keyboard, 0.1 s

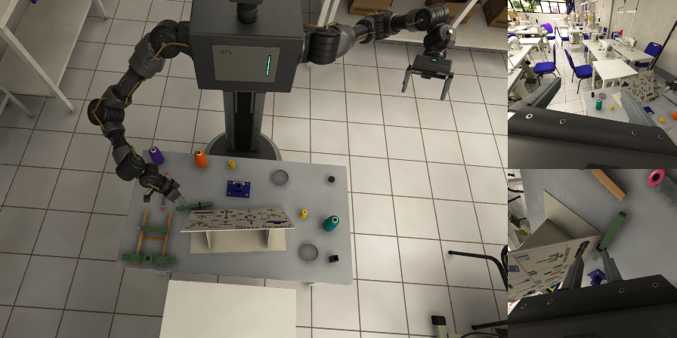R -241 1282 398, 51 83 -22, -57 52 64, 34. L 605 810 642, -33 24 -91, -91 19 38, 110. Base. Camera 1388, 4 92 40, 100 -5 0

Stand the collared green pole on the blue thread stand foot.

R> a4 f6 s1 i5 e5
